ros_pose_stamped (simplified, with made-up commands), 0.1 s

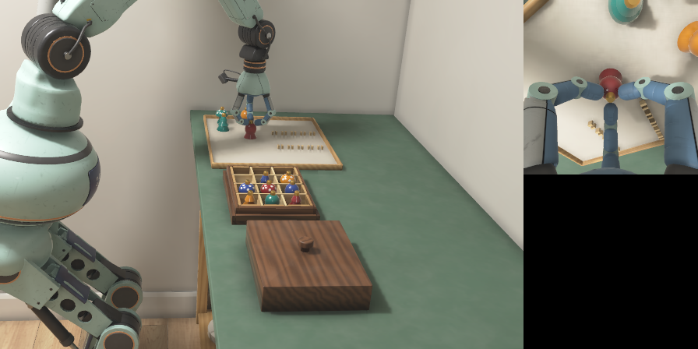R 435 253 44, 0 0 -100, 86 50 0, 20, tips 0 -18 132, 16 9 132, -16 9 132. Base. Camera 186 -1569 660, 14 91 -38, 99 -13 7
pose: {position: {x: 0.4345, y: 0.2530, z: 0.0443}, orientation: {x: 0.499, y: 0.867, z: 0.001, w: 0.002}}
gripper: {position: 0.0202}
thumb: {thumb_x: 0.0000, thumb_y: -0.0179, thumb_z: 0.1319}
index: {index_x: 0.0157, index_y: 0.0094, index_z: 0.1322}
middle: {middle_x: -0.0157, middle_y: 0.0089, middle_z: 0.1324}
base: {forward: 0.0000, left: 0.0000, turn_left: 0.000}

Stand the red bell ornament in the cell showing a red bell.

pose: {position: {x: 0.4345, y: 0.2529, z: 0.0444}, orientation: {x: 0.498, y: 0.867, z: 0.001, w: 0.002}}
gripper: {position: 0.0147}
thumb: {thumb_x: 0.0000, thumb_y: -0.0139, thumb_z: 0.1319}
index: {index_x: 0.0117, index_y: 0.0074, index_z: 0.1322}
middle: {middle_x: -0.0116, middle_y: 0.0069, middle_z: 0.1324}
base: {forward: -0.0002, left: 0.0000, turn_left: 0.000}
